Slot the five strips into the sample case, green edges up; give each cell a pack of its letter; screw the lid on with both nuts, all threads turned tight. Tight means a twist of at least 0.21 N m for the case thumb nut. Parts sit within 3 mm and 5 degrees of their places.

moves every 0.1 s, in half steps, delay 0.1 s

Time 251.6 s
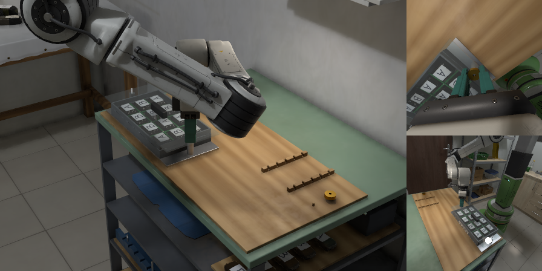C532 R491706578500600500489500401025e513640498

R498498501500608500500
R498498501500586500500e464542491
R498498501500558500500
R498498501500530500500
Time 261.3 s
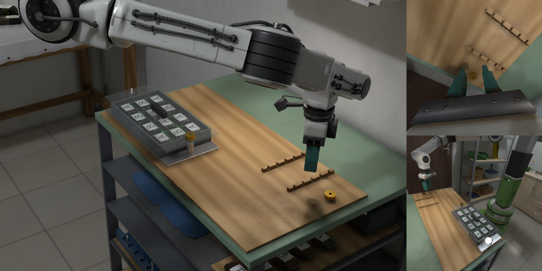C532 R565701536499600500526500597037e524604476

R551554472
R525546487
R508528498499498498500
hold
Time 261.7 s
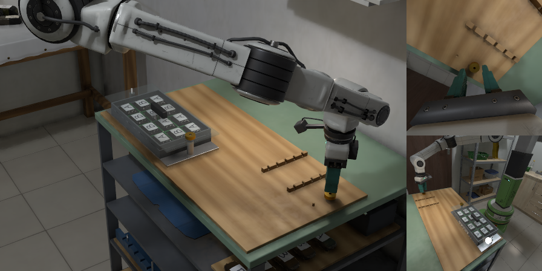C532 R575711531500600500523500597037e523613479

hold
hold
hold
R499512498500498500500
R499524498500496500500
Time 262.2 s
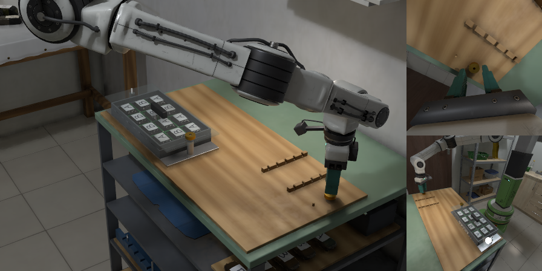C532 R575712531500600500523500597037e523614480

R500534500
R501536502
R498524501
R500508500
